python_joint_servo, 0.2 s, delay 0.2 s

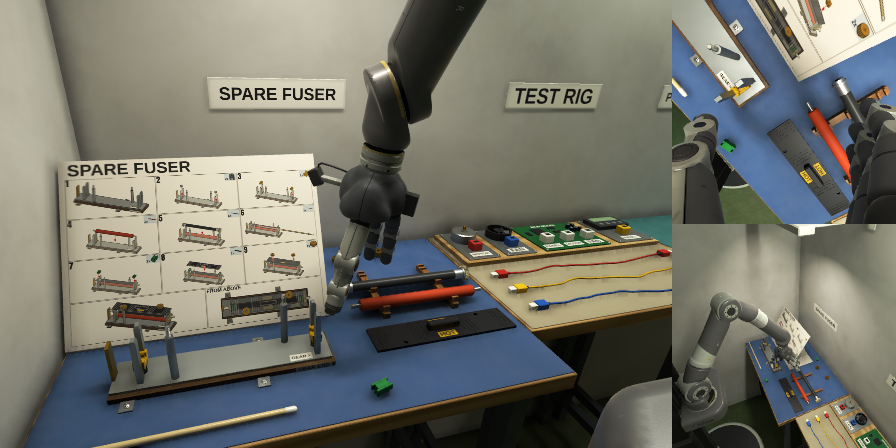R joints -22 31 -6 112 8 36 28, 561 178 121, 8 13 -99, 82 -57 -1, 152, tips 0 -89 177, 30 91 178, 0 87 179, -30 91 178. Torso joints 792. Camera 29 351 440, 89 -23 -39, -24 -97 3
arm.servo_j([-0.381, 0.545, -0.110, 1.960, 0.145, 0.636, 0.482])
arm.gripper.move(0.152)
arm.move_thumb(0.000, -0.089, 0.177)
arm.move_index(0.030, 0.091, 0.178)
arm.move_middle(0.000, 0.087, 0.179)
arm.move_ring(-0.030, 0.091, 0.178)
torso.move(0.792)

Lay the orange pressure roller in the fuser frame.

arm.servo_j([-0.341, 0.560, -0.096, 1.945, 0.118, 0.653, 0.403])
arm.gripper.move(0.137)
arm.move_thumb(0.000, -0.081, 0.176)
arm.move_index(0.030, 0.077, 0.178)
arm.move_middle(0.000, 0.078, 0.178)
arm.move_ring(-0.030, 0.078, 0.178)
